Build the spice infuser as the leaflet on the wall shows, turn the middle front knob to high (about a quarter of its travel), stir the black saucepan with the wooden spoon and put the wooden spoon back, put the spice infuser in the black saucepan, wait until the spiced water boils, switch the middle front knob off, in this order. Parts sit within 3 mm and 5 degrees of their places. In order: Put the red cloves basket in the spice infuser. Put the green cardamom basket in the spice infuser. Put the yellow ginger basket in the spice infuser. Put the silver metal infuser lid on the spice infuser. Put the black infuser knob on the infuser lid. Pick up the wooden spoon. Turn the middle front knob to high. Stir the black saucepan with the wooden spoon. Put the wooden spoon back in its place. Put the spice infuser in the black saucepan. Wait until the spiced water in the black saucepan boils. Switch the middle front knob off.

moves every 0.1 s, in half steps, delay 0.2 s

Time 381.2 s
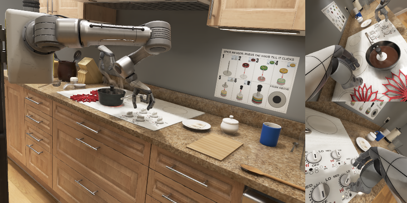C514 R491587563500600500600500501051t513517634i526584635m507584635r489543571e500498493 L424554662500600500403500525032t515473634i525425635m507425635r488425632e313491667

hold
hold
hold
hold
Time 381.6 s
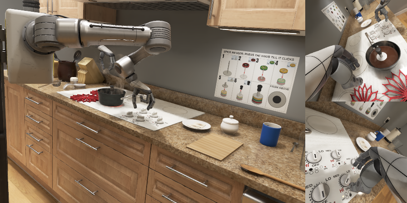C514 R491587563500600500600500501051t513517634i526584635m507584635r489543571e500498493 L424554662500600500403500525032t515473634i525425635m507425635r488425632e313491667

hold
hold
hold
hold
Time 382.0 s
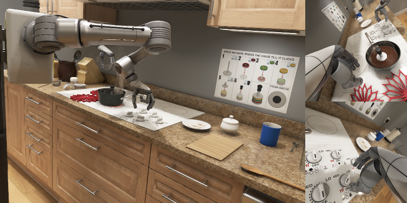C514 R491587563500600500600500501051t513517634i526584635m507584635r489543571e500498493 L424554662500600500403500525032t515473634i525425635m507425635r488425632e313491667

hold
hold
hold
hold
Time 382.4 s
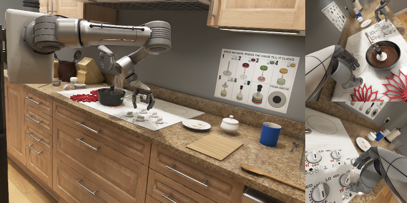C514 R491587563500600500600500501051t513517634i526584635m507584635r489543571e500498493 L424554662500600500403500525032t515473634i525425635m507425635r488425632e313491667

hold
hold
hold
hold
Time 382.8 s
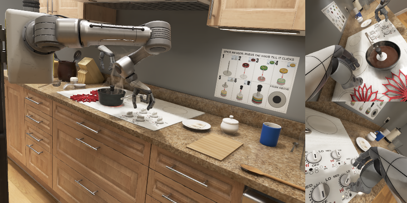C514 R491587563500600500600500501051t513517634i526584635m507584635r489543571e500498493 L424554662500600500403500525032t515473634i525425635m507425635r488425632e313491667

hold
hold
hold
hold
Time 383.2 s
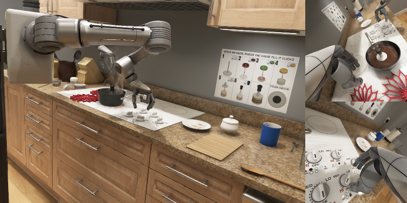C514 R491587563500600500600500501051t513517634i526584635m507584635r489543571e500498493 L424554662500600500403500525032t515473634i525425635m507425635r488425632e313491667

hold
hold
hold
hold
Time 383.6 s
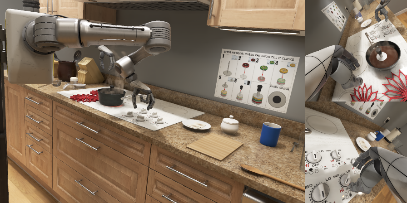C514 R491587563500600500600500501051t513517634i526584635m507584635r489543571e500498493 L424554662500600500403500525032t515473634i525425635m507425635r488425632e313491667

hold
hold
hold
hold
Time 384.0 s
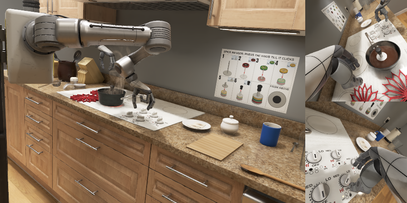C514 R491587563500600500600500501051t513517634i526584635m507584635r489543571e500498493 L424554662500600500403500525032t515473634i525425635m507425635r488425632e313491667

hold
hold
hold
hold
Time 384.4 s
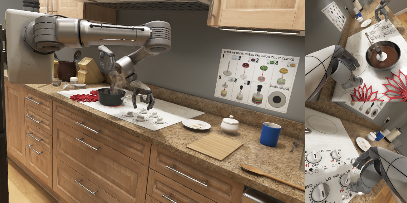C514 R491587563500600500600500501051t513517634i526584635m507584635r489543571e500498493 L424554662500600500403500525032t515473634i525425635m507425635r488425632e313491667

hold
hold
hold
hold
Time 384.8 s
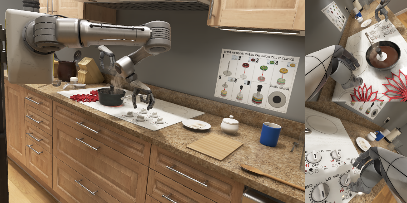C514 R491587563500600500600500501051t513517634i526584635m507584635r489543571e500498493 L424554662500600500403500525032t515473634i525425635m507425635r488425632e313491667

hold
hold
hold
hold
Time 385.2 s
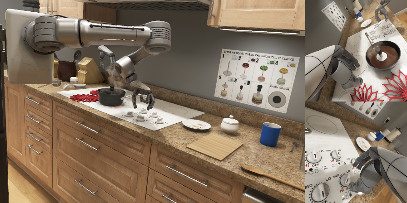C514 R491587563500600500600500501051t513517634i526584635m507584635r489543571e500498493 L424554662500600500403500525032t515473634i525425635m507425635r488425632e313491667

hold
hold
hold
hold
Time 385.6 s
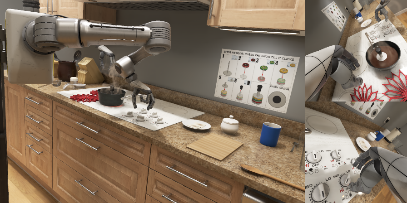C514 R491587563500600500600500501051t513517634i526584635m507584635r489543571e500498493 L424554662500600500403500525032t515473634i525425635m507425635r488425632e313491667

hold
hold
hold
hold
